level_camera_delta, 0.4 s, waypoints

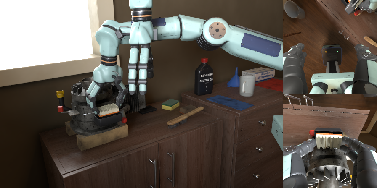R -153 333 912, -16 98 14, -85 -6 -53, 75, tips 0 -52 176, 15 45 178, -15 45 178. L 1 193 753, 0 100 0, 22 0 97, 152, tips 0 92 177, 15 -91 178, -15 -91 178. Camera 513, -1 30 95, 100 5 0

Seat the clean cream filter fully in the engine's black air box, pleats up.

R500516500499499499485t500514499i500490498m500490498 L500500500
